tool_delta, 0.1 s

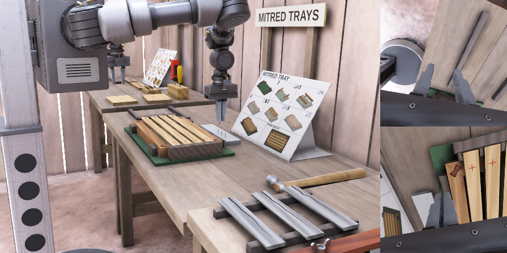R 111 313 1289, 1 100 0, -93 1 -37, 3. L -340 246 1734, 0 100 0, 88 0 48, 35. Base. Camera 434, 0 26 97, 100 0 0

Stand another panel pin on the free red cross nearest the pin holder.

R526543504499500500497 L500500500 B500500500
